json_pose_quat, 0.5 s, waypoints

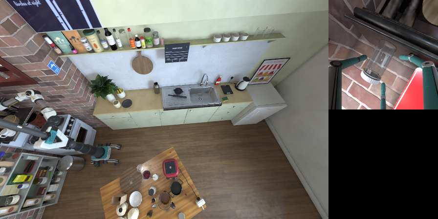R 846 -432 705, 94 -22 -26, 23 97 0, 113, tips 0 -63 199, 54 31 199, -55 31 200. Base. Camera -1267 406 1698, 0 -50 -87, -100 7 -4
{"arm": {"position": [0.846, -0.432, 0.705], "rotation": [0.604, 0.093, 0.788, -0.070], "gripper": 0.113, "thumb": [0.000, -0.063, 0.199], "index": [0.054, 0.031, 0.199], "middle": [-0.055, 0.031, 0.200]}, "base": [0.000, 0.000, 0.000]}

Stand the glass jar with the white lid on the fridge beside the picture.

{"arm": {"position": [0.865, -0.438, 0.703], "rotation": [0.606, 0.093, 0.787, -0.070], "index": [0.055, 0.031, 0.199], "middle": [-0.054, 0.031, 0.199]}}
